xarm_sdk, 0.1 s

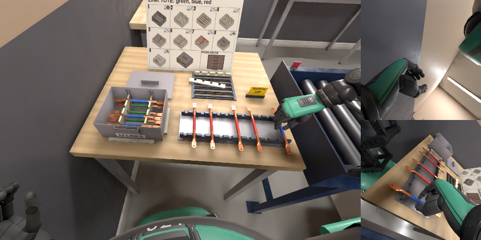R 352 -426 29, -1 -1 -100, 22 97 -1, 4, tips 15 33 124, 15 61 126, 6 44 74, -10 40 66, -21 39 60. L 205 245 193, 65 -45 61, -16 -87 -46, 21, tips 15 -29 124, 21 -64 126, 4 -65 125, -12 -65 122, -28 -67 110. Base. Head -10 49. Camera 114 -13 480, 58 -11 -81, -17 -99 1
right.set_servo_cartesian([351.9, -426.1, 28.7, -179.4, -0.4, 167.0])
right.set_gripper_position(37)
right.move_thumb(14.6, 33.2, 124.3)
right.move_index(15.4, 61.1, 125.8)
right.move_middle(6.1, 43.6, 74.3)
right.move_ring(-9.6, 39.9, 65.8)
right.move_little(-20.9, 39.1, 59.7)
left.set_servo_cartesian([204.9, 244.6, 192.8, -37.0, -39.7, -165.0])
left.set_gripper_position(184)
left.move_thumb(15.1, -28.9, 124.3)
left.move_index(21.0, -64.5, 125.6)
left.move_middle(4.1, -65.0, 125.4)
left.move_ring(-12.4, -65.3, 121.7)
left.move_little(-27.8, -67.4, 109.6)
base.move(0.0, 0.0, 0.0)
head.move(-9.6, 48.7)

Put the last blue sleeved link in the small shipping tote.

right.set_servo_cartesian([351.8, -426.3, 29.0, -179.4, -0.4, 167.0])
right.set_gripper_position(0)
right.move_thumb(15.6, 38.2, 124.3)
right.move_index(16.4, 55.1, 125.7)
right.move_middle(5.7, 43.4, 73.6)
right.move_ring(-9.6, 40.0, 65.1)
right.move_little(-20.6, 39.1, 59.8)
left.set_servo_cartesian([205.0, 244.8, 192.7, -37.0, -39.7, -164.9])
left.move_thumb(15.2, -29.0, 124.4)
left.move_little(-27.8, -67.3, 109.6)
